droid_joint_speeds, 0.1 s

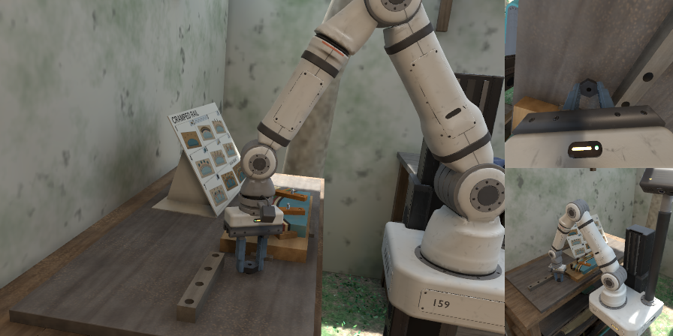R joints 76 28 124 0 27 -109, 164 -415 42, 0 -1 -100, 54 -84 1, 30. Torso joints 469. Base. Camera 963 -255 457, -95 -20 -25, -23 97 7

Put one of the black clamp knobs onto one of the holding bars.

[0.00, -0.21, -0.01, 0.00, 0.22, 0.00, 1.00, 0.001, 0.000, 0.000, 0.00]
